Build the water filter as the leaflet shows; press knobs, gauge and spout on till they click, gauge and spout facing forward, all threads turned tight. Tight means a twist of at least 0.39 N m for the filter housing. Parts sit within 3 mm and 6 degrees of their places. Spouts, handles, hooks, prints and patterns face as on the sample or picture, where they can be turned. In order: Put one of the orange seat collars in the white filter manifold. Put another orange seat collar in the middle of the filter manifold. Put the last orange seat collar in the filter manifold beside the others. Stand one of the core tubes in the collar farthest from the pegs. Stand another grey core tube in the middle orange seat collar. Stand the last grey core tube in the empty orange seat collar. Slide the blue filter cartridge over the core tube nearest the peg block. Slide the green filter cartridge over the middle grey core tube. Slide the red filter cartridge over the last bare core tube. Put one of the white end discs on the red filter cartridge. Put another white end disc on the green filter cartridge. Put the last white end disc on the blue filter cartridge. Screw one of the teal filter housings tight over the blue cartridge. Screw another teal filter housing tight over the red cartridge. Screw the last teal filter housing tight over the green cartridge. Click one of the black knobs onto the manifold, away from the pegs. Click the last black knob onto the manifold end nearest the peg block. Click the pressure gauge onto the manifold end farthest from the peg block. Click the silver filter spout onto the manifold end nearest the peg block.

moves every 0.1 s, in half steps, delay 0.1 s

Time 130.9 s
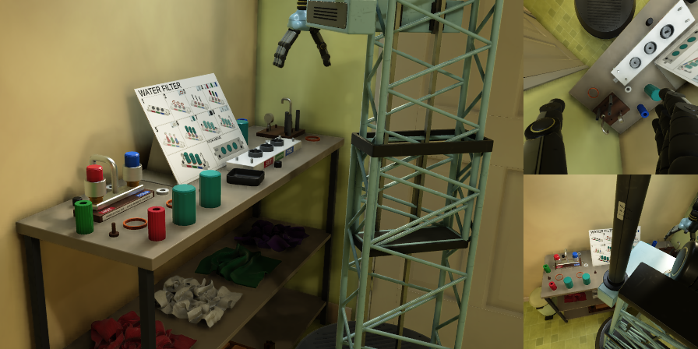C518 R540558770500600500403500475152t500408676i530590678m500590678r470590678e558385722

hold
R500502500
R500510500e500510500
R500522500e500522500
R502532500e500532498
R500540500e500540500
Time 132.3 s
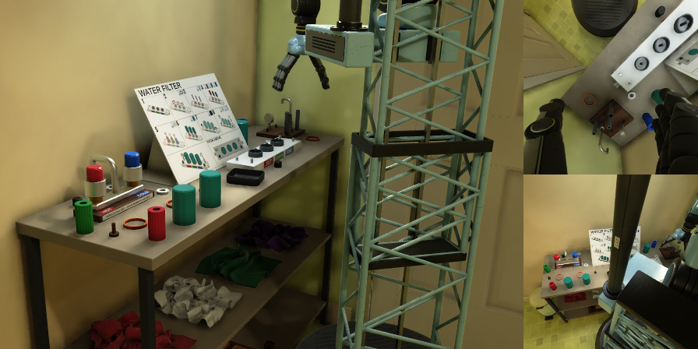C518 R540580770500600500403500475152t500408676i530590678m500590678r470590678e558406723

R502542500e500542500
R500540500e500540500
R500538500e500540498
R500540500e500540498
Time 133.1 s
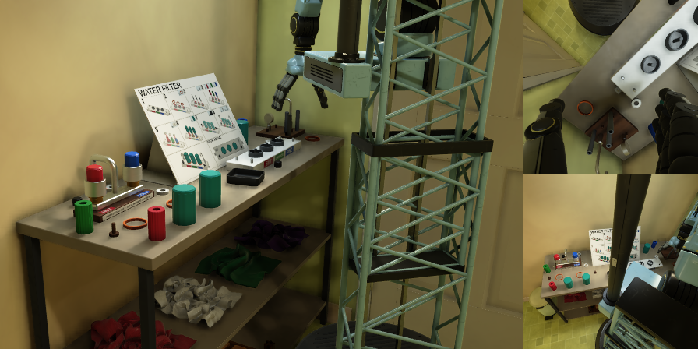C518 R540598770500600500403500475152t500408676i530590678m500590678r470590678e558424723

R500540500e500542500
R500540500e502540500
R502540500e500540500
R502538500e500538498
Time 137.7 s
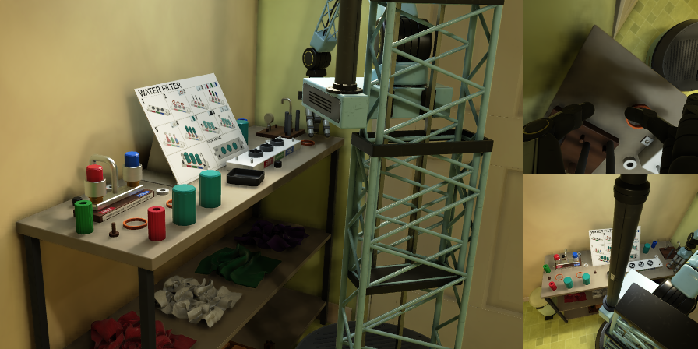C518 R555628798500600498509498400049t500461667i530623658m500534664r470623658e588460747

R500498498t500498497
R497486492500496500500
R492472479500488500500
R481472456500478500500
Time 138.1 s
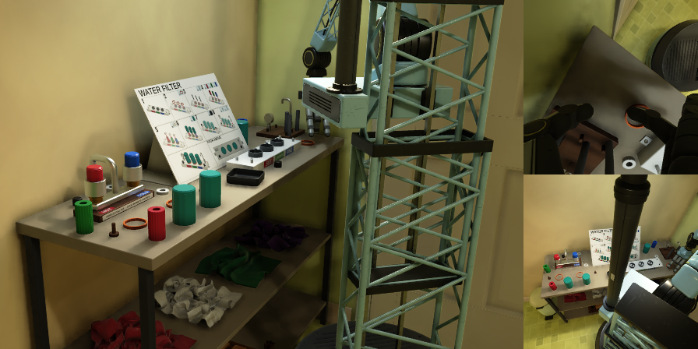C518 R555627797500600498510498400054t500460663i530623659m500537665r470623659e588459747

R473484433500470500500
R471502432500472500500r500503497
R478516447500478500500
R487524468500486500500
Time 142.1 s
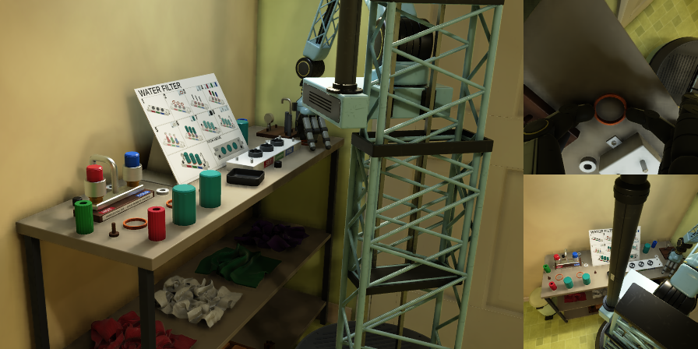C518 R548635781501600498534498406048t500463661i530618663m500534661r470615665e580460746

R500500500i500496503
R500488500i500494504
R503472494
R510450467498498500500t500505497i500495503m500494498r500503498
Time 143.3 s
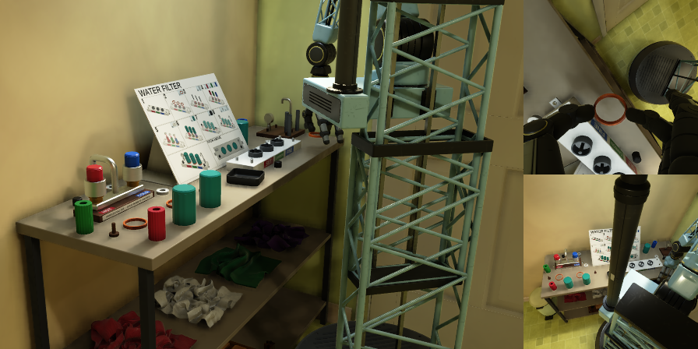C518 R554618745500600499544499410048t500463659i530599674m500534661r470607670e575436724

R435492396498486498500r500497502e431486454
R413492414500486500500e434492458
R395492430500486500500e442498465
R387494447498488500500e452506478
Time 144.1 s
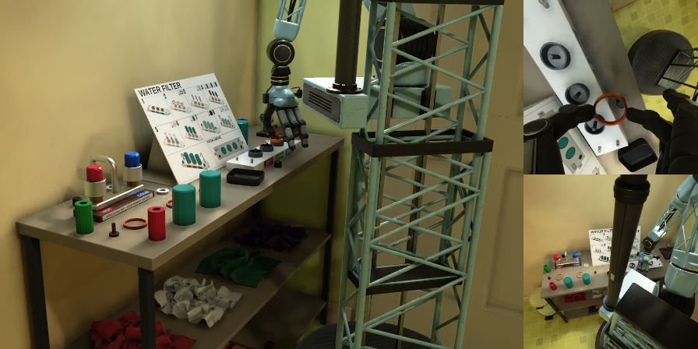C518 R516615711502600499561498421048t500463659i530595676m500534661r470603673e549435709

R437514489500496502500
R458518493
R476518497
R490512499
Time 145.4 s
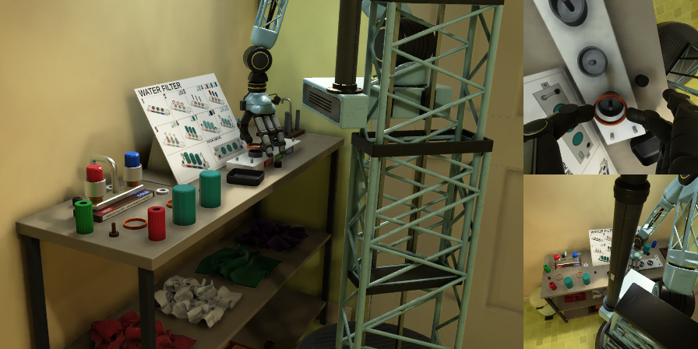C518 R501621708501600499564498423048t500463659i530595676m500534661r470603673e538441710

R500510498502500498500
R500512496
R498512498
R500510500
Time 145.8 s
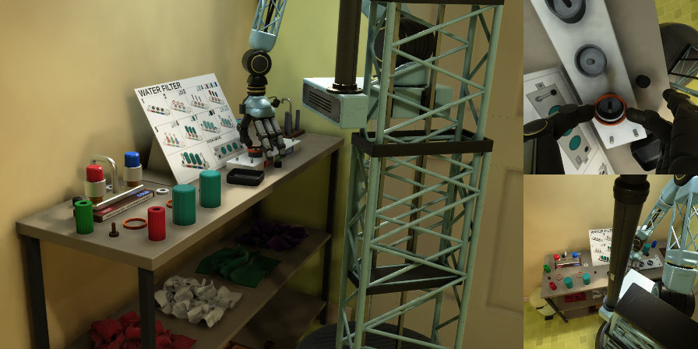C518 R501623707502600500564498423048t500463659i530595676m500534661r470603673e534443709

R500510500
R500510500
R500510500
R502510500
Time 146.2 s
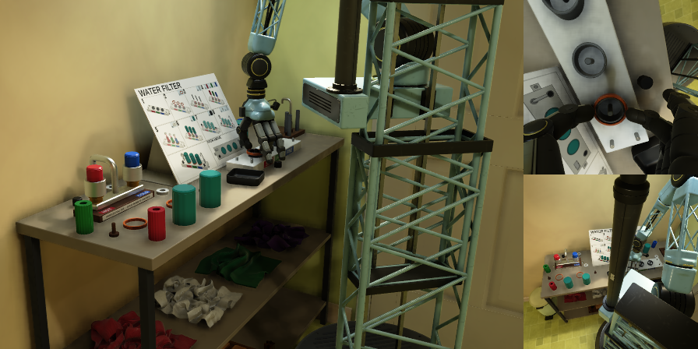C518 R500626707502600500564498424048t500463659i530595676m500534661r470603673e532445709

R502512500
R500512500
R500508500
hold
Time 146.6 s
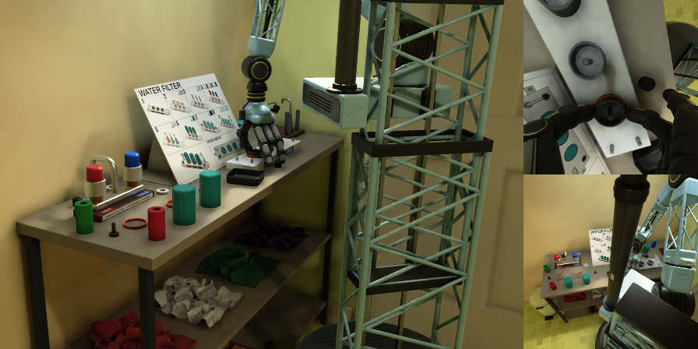C518 R501628707502600500564498423048t500463659i530595676m500534661r470603673e530446709

R500500500
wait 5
R500500500500502500500t500504499m500495499
R500498500500504500500t500501500m500499500
Rt500499501m500501500
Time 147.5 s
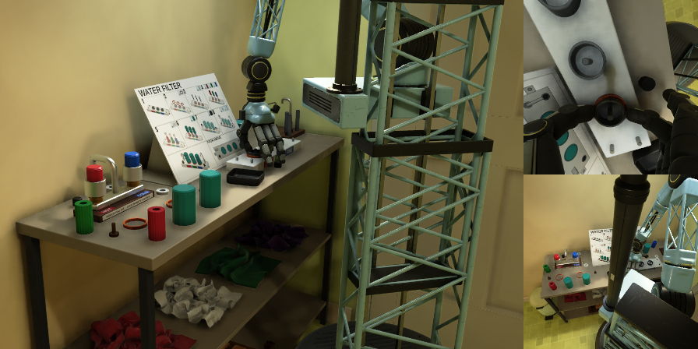C518 R501628707502600500564498423048t500463659i530595676m500534661r470603673e529446708

R500498500500502502500
Rt500499502m500502500
R502500500500502500500t500497505i500510495m500504505r500507495
Rt500498503i500516491r500511492
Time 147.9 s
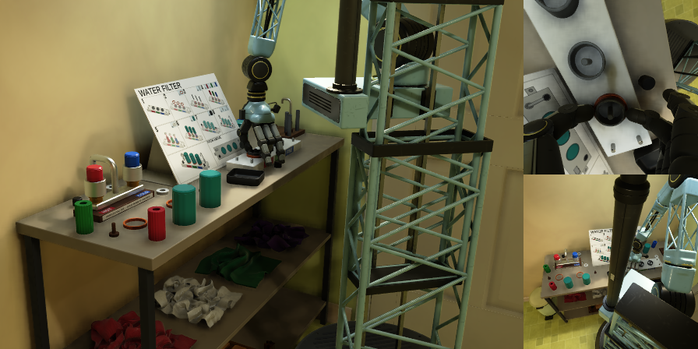C518 R500627707501600499563499422049t500462660i530595676m500535661r470603673e530446708

Rt500499500i500517490m500502503r500512492
R500498500t500501499i500515490r500513490
R500488500t500501498i500511493r500509493
R498474498t500500499i500509494r500505495
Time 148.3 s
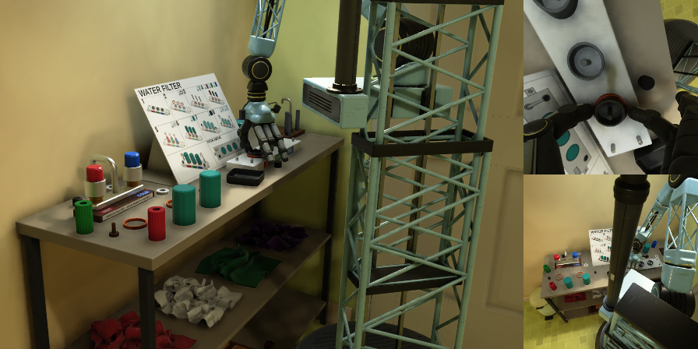C518 R501627707502600499562499422054t500460663i530613665m500538665r470618663e530446708

R494452483500502500500t500499500i500506495
R482436462500506500500t500499501r500505496
R464446429500510500500i500504497r500508492
R449468400498514500500r500508493
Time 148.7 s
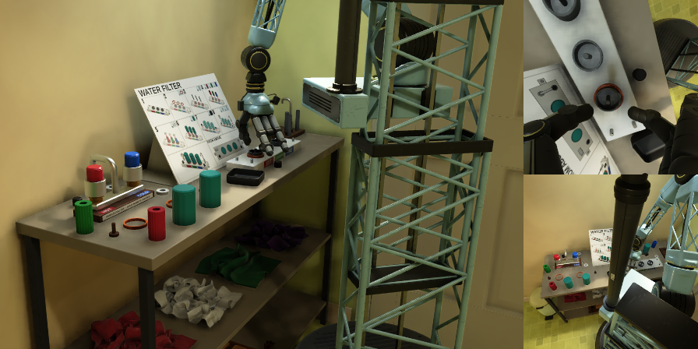C518 R499618704501600500560499420054t500460662i530621661m500538665r470618663e536439706

R441484385498518502500r500505496
R441488385498520502500r500504496
R443490385498522502500r500501499
R442490387498524502500
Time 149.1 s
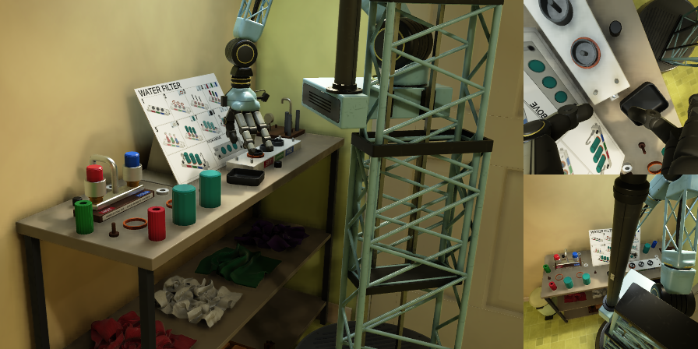C518 R487613681501600499550499413055t500460663i530625657m500538665r470624657e529436691

R443490385498526502500
R443490385498526502500
R444490387498526502500e466502414
R444490387498528504500e470502412
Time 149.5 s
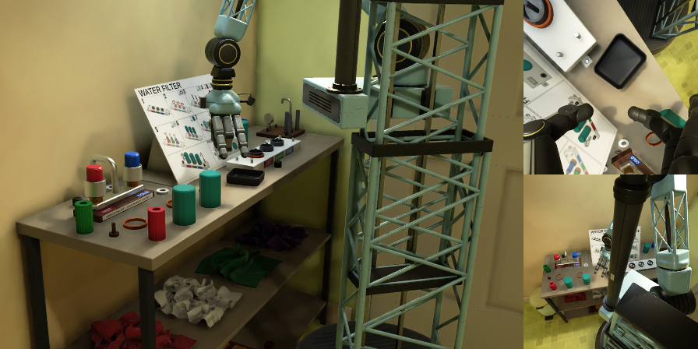C518 R474611657500600498532498405055t500460663i530625656m500538665r470625657e520436675

R443488385500528504500e473504416
R444488387500528504500e475510421
R442490387500526504500e477512421
R443492385498526504500e479516419
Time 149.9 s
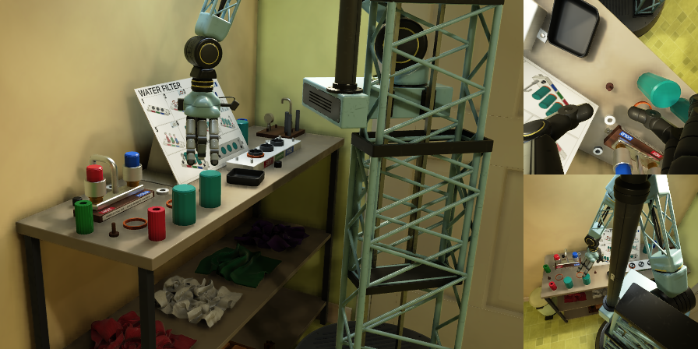C518 R461609633497600498511499401055t500460663i530625656m500538665r470625657e513437656

R443492385498526502500
R445496385500526502500
R444502387500526504500
R443508385500524504500
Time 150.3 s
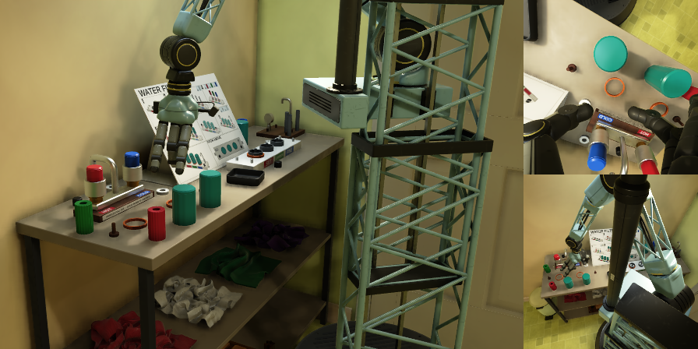C518 R449608609496600499491499400055t500460663i530625656m500538665r470625657e508441639

R444520391500522504500
R448532395500520504500
R456546408500516502500
R464554427500512502500
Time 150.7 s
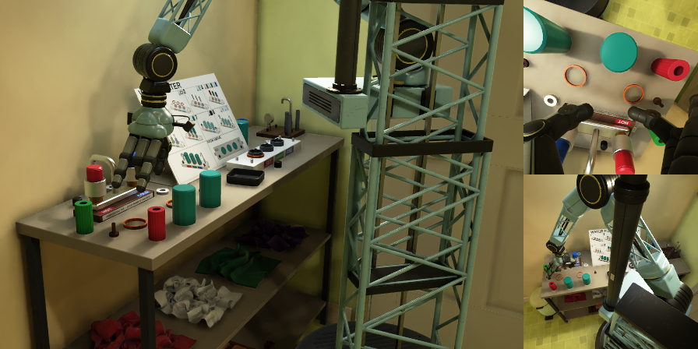C518 R436612585494600500474499403055t500460663i530625656m500538665r470625657e502451621

R475560453500508504500
R485556472500506504500
R493544487
R498532496498502502500
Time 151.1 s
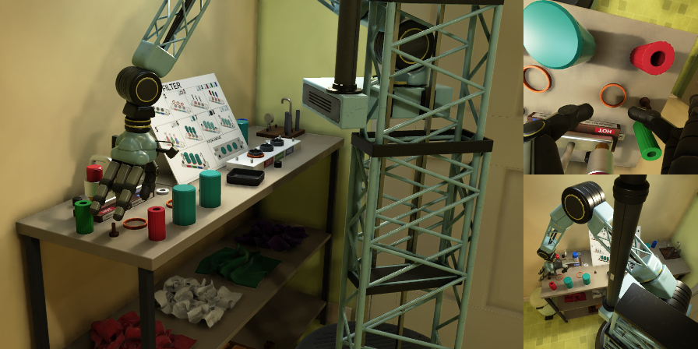C518 R430624573494600501467499406055t500460663i530625656m500538665r470625657e496463610

R500518500
R500506502
hold
hold
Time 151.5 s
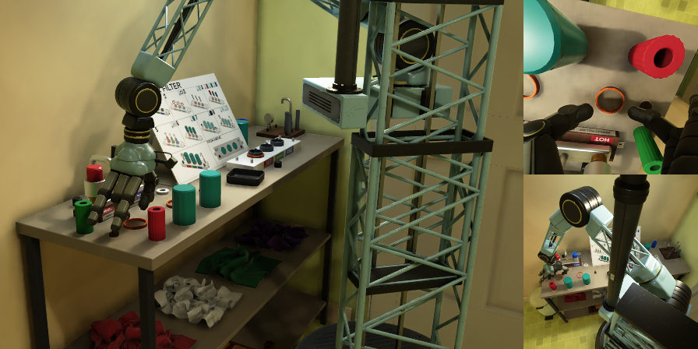C518 R430628572493600500466498406055t500460663i530625656m500538665r470625657e494466609

R502500500
hold
hold
hold
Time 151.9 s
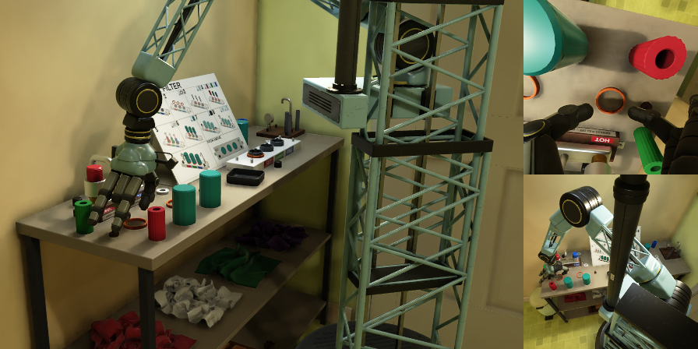C518 R430629573493600500466498406055t500460663i530625656m500538665r470625657e494466609

R500502500
R500506500
R500510498500498500500
R502510498
R502510498
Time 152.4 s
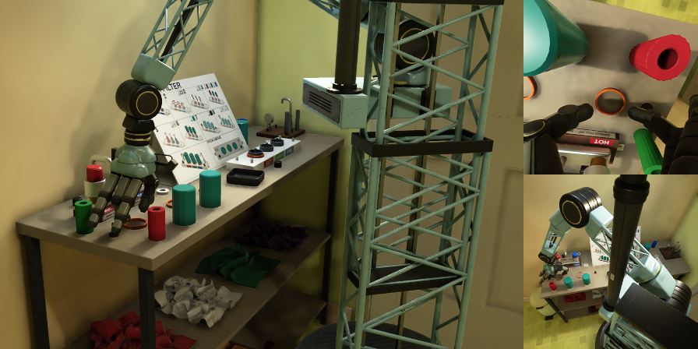C518 R430630572493600500467498406055t500460663i530625656m500538665r470625657e494467609

R502510500
R502510500500498500500
R502510500
R500510500
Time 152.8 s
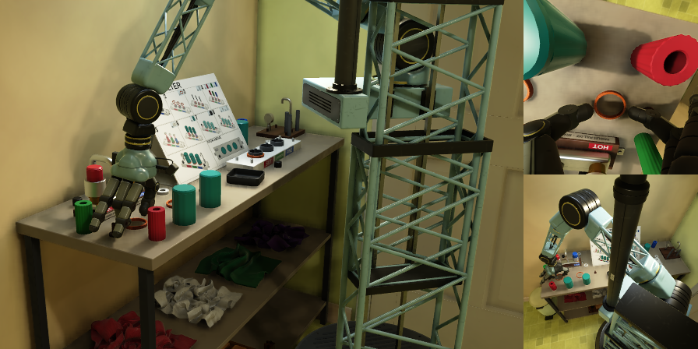C518 R430633572493600500468498405055t500460663i530625656m500538665r470625657e493469609

R500510500
R500510500
R502510500
R502510500
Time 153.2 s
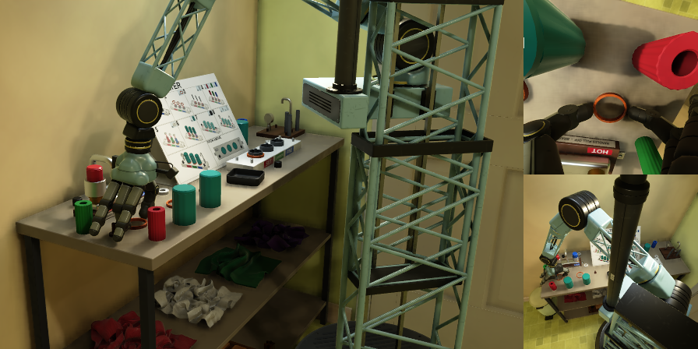C518 R430635572493600500468498405055t500460663i530625656m500538665r470625657e492471608

R500500500
hold
hold
R502498500
hold
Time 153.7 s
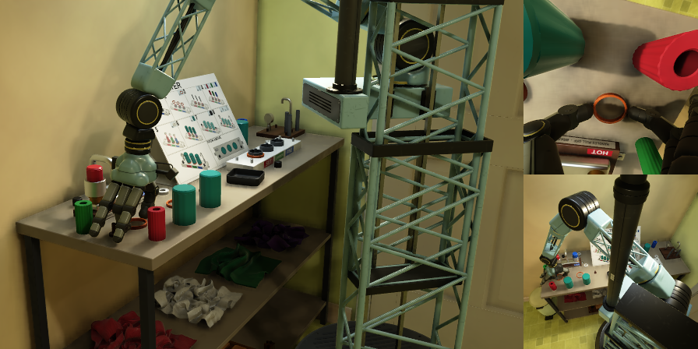C518 R430635572493600500468498405055t500460663i530625656m500538665r470625657e492471608

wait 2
R502500500500502500500t500504495m500496495
R502502500500504500500t500505495m500495495
R500502500m500495496
R500502500m500496499
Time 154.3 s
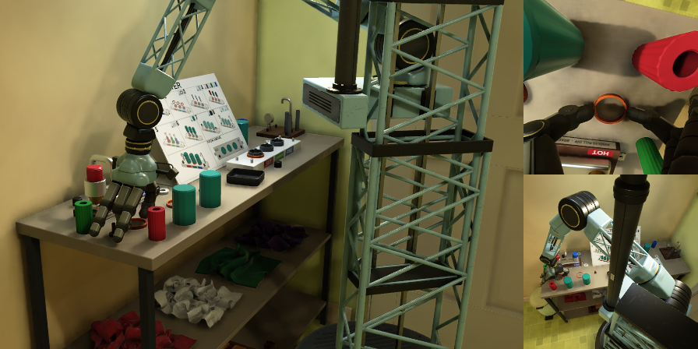C518 R430635572493600500466498406048t500463660i530625656m500534661r470625657e492471608

R500502500t500500501m500499499
Rt500499504i500498502m500495498r500498502
Rt500502503i500493506m500492497r500494505
Rt500503502i500493506m500492497r500493506
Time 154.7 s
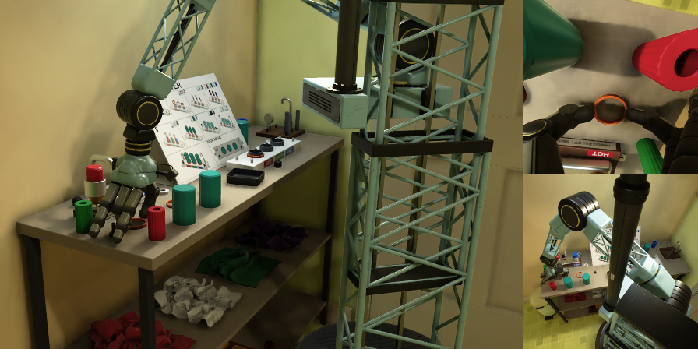C518 R430636572493600500466498406047t500463658i530625656m500534661r470625657e492471608

R502502500t500503501i500492506m500495499r500493506
Ri500492506r500493505
R502502500i500492506r500496503
R500492500i500494504m500495498
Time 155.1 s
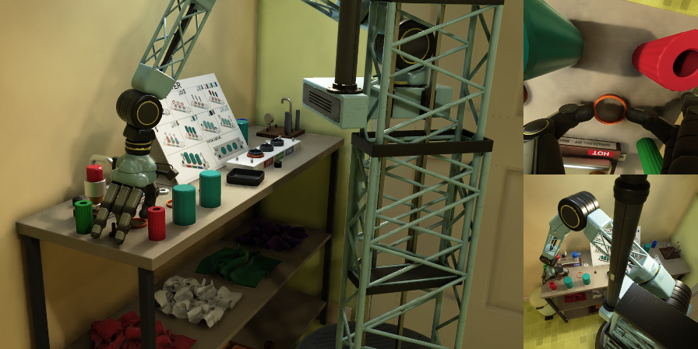C518 R430635572493600501466498406047t500462661i530615664m500533661r470616664e492471607

R502476502r500497502
R503440508500496500500t500504497i500498501m500494498
R507406523500490500500t500505496i500498502r500496502
R515394548500484500500i500496503m500493498r500495503
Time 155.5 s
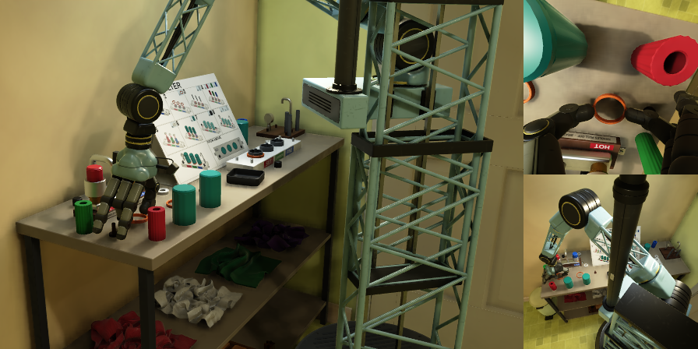C518 R430630573493600500467498406047t500462662i530609668m500532660r470612667e494467609

R526406573500482500500t500506497i500494504m500492498r500494504
R532426594500480500500i500496502m500491497r500492505
R536444605500478498500t500507497i500496502m500490497r500492504
R539462613500476498500i500496502r500494503
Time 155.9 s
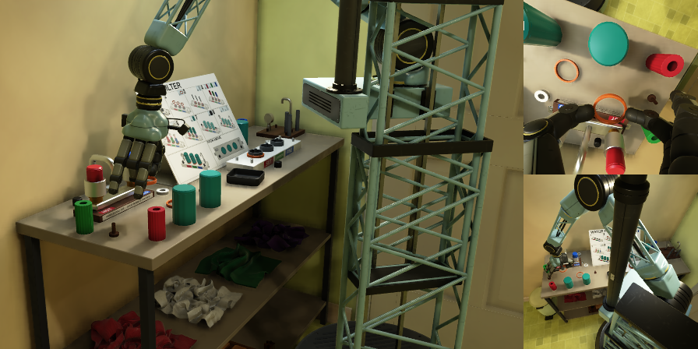C518 R435610586492600499480498402047t500463660i530604672m500533661r470605671e503449624

R541474617500476498500i500494503r500495503
R545484618500474498500r500495502
R545492618500472498500i500495502
R545498618502472498500
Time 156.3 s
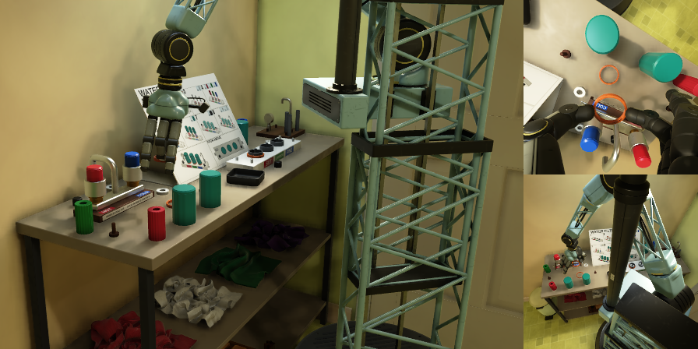C518 R444603611493600498498498400047t500463660i530599675m500533661r470598675e510440644

R547502616500472498500
R549504614500472500500i500498501r500499501
R551508615500470500500e531488580
R552510611500470498500
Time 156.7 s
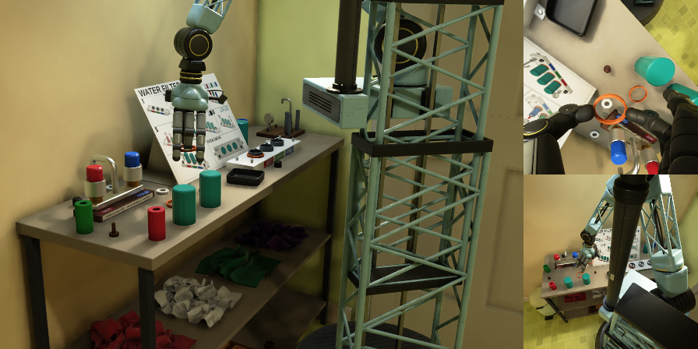C518 R455603635493600496520498402047t500463660i530596676m500533661r470595676e516436663

R550510606500472498500
R552510607502472500500
R554510605502472500500e538498571
R557510601500472500500e540500571
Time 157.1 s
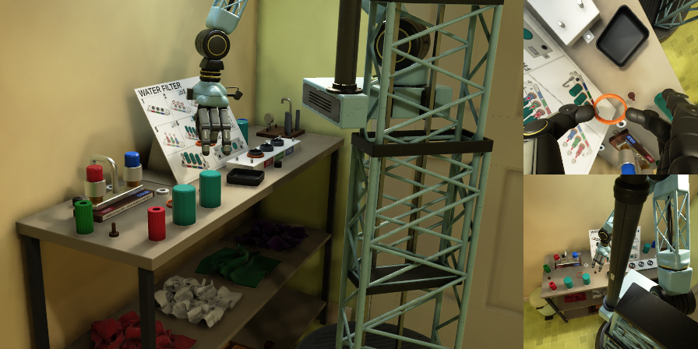C518 R466606658494600495541498409047t500463660i530594676m500533661r470594677e524435680

R555512601500474500500e542504575
R557512599500476498500e546506576
R557510597500476498500
R559510597500476500500
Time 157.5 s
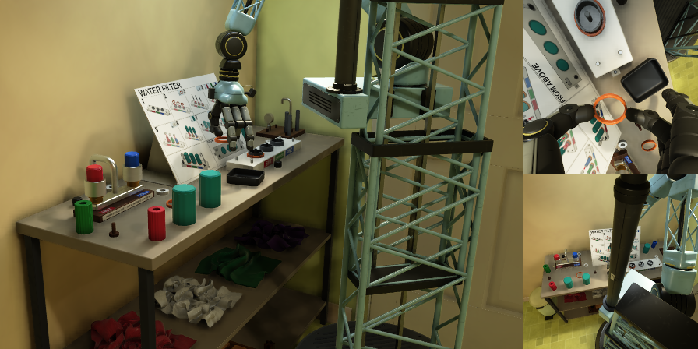C518 R478608680495600494558498419047t500463660i530594676m500533661r470594677e533435696

R563512600502478500500
R565512600502478500500
R565512600500480500500
R563512598500482500500
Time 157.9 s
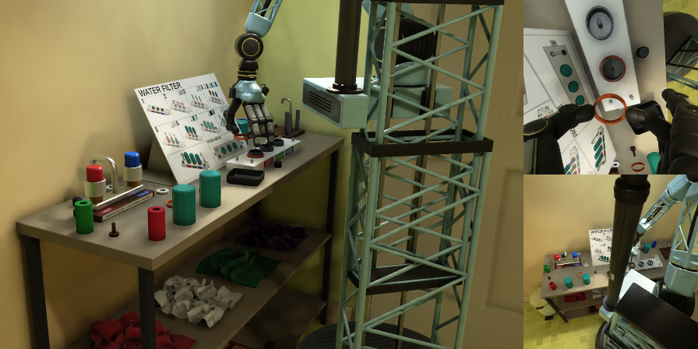C518 R492610700496600493572498431047t500463660i530594676m500533661r470594677e546438712

R560514589500484500500
R552518576502488498500
R541524561502490498500
R529526544500492500500
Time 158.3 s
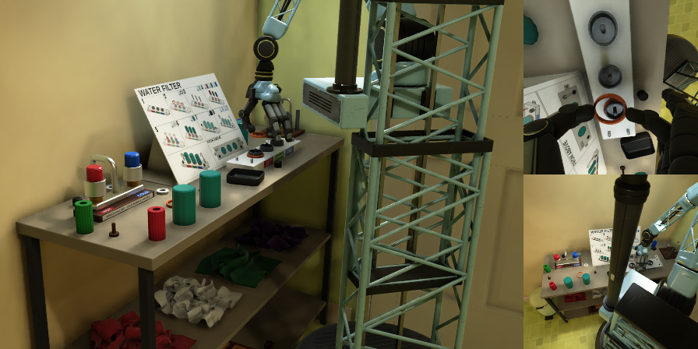C518 R504613718497600492579498439047t500463660i530594676m500533661r470594677e561442725

R517526526
R509520513
R502512504
R500504502
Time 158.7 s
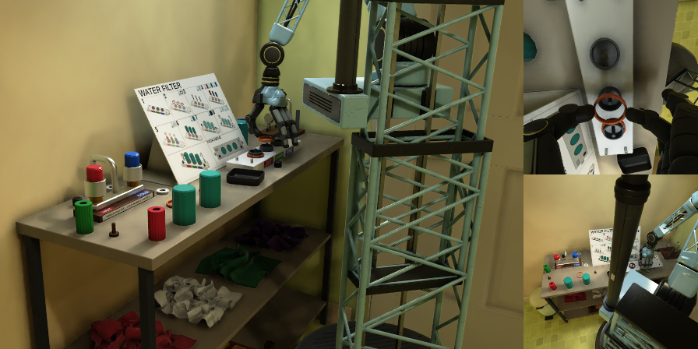C518 R509619726497600492582498443047t500463660i530594676m500533661r470594677e563446730

hold
Rt500507497m500491498
hold
hold
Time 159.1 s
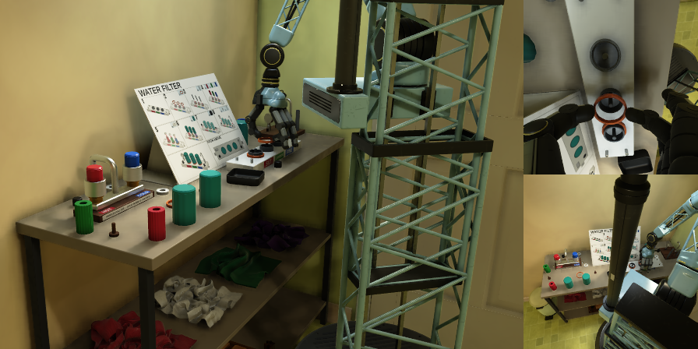C518 R509620726497600492582498443047t500463660i530594676m500533661r470594677e563446730

R502502500
R502506500502500500500
R502510500
R502510500
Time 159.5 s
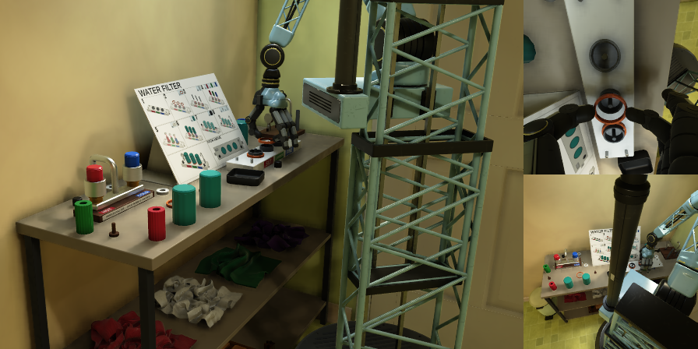C518 R510620726497600493582498443047t500463659i530594676m500534662r470594677e562446730

R502510500502500500500
R502510500
R500510500
R500512500
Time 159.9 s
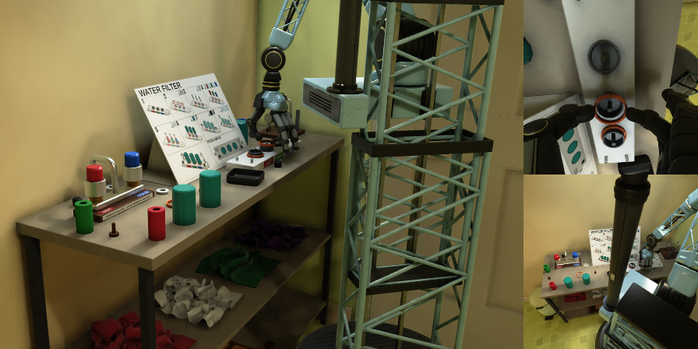C518 R510622726497600494582499443047t500463659i530594676m500534662r470594677e559447730

R502512500
R500512500
R500510500
R500510500
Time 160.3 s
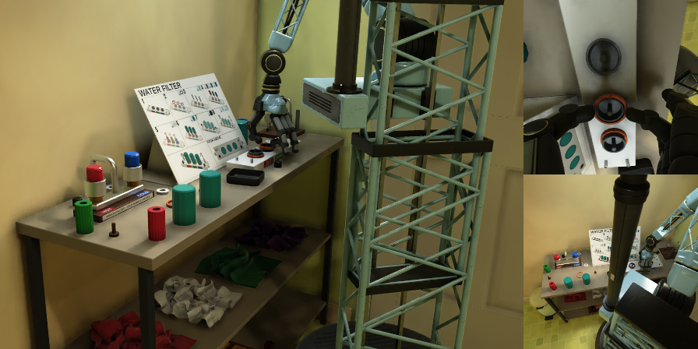C518 R510625726497600494582499443047t500463659i530594676m500534662r470594677e557449730

R500510500
R500510500
R500510500
hold
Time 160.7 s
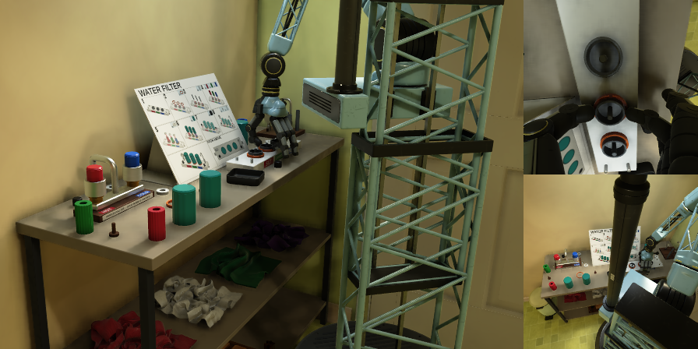C518 R510627726497600494582499443047t500463659i530594676m500534662r470594677e555450731

R500500500
hold
hold
hold
